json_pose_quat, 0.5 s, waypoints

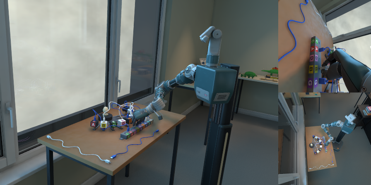R 449 -226 53, 17 -45 -87, 98 12 13, 0, tips 11 36 124, 16 56 126, 6 45 63, -10 43 56, -22 42 51. Base. Camera 1035 1228 714, -37 -89 -26, -93 36 7
{"arm": {"position": [0.449, -0.226, 0.053], "rotation": [0.223, 0.652, 0.715, -0.114], "gripper": 0.000, "thumb": [0.011, 0.036, 0.124], "index": [0.016, 0.056, 0.126], "middle": [0.006, 0.045, 0.063], "ring": [-0.010, 0.043, 0.056], "little": [-0.022, 0.042, 0.051]}, "base": [0.000, 0.000, 0.000]}

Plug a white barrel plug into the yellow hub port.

{"arm": {"position": [0.445, -0.227, 0.042], "rotation": [0.220, 0.652, 0.716, -0.116], "thumb": [0.019, 0.066, 0.110], "index": [0.023, 0.022, 0.109], "little": [-0.021, 0.042, 0.051]}}
